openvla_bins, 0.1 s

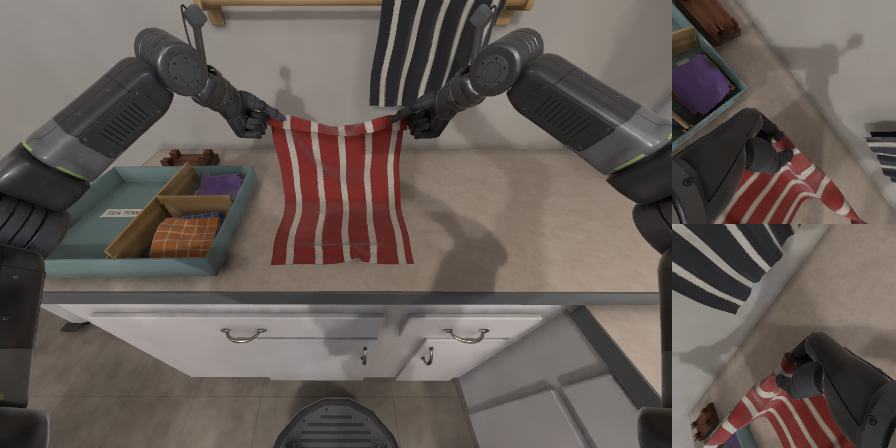R 143 -245 525, -84 2 54, 55 2 84, 0, tips 13 40 123, 16 53 125, 7 45 63, -10 43 56, -22 42 51. L -133 -246 524, 84 2 54, 54 -2 -84, 0, tips 16 -41 124, 18 -53 125, 6 -45 63, -10 -43 56, -22 -42 51. Base. Head 0 42. Camera 429, 0 -72 -70

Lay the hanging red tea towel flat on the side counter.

128 129 133 128 128 128 0 128 128 128 128 128 128 128 128 128 128 128 128 128 128 128 128 128 133 128 128 128 0 128 128 128 128 128 128 128 128 128 128 128 128 128 128 128 128 128 128 128 128
